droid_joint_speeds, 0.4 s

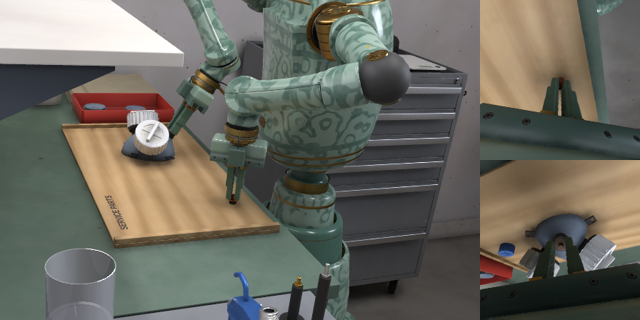R joints 119 -15 -124 109 -133 74 -72, 399 76 78, 50 3 -86, -7 100 0, 18. L joints 77 87 -97 134 -136 84 -83, 306 359 32, 1 0 -100, -94 35 0, 7. Torso joints 304. Base. Camera 631 1540 570, -25 -90 -35, -97 23 11

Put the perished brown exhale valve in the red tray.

[0.00, 0.00, 0.00, 0.00, 0.00, 0.00, 0.00, 0.94, 0.00, 0.00, 0.00, 0.00, 0.00, 0.00, 0.00, 0.96, 0.000, 0.000, 0.000, 0.000]
